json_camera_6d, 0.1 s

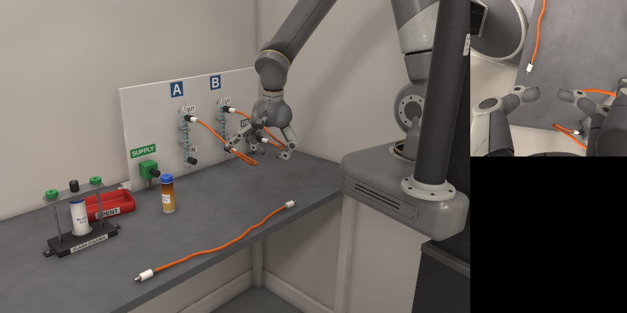R 103 -6 1172, 1 87 49, -88 -22 41, 30, tips 0 -28 158, 30 125 157, 0 25 160, -30 125 157. Base. Camera 581, -2 -94 -35
{"arm": {"position": [0.103, -0.006, 1.172], "rotation": [-0.467, 0.439, -0.767, -0.884, -0.225, 0.410], "gripper": 0.030, "thumb": [0.000, -0.028, 0.158], "index": [0.030, 0.125, 0.157], "middle": [0.000, 0.025, 0.160], "ring": [-0.030, 0.125, 0.157]}, "base": [0.000, 0.000, 0.000]}

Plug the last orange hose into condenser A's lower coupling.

{"arm": {"position": [0.127, 0.038, 1.174], "rotation": [-0.635, 0.425, -0.645, -0.770, -0.281, 0.573], "gripper": 0.030, "thumb": [0.000, -0.028, 0.157], "index": [0.030, 0.124, 0.157], "middle": [0.000, 0.025, 0.160], "ring": [-0.030, 0.124, 0.157]}, "base": [0.000, 0.000, 0.000]}
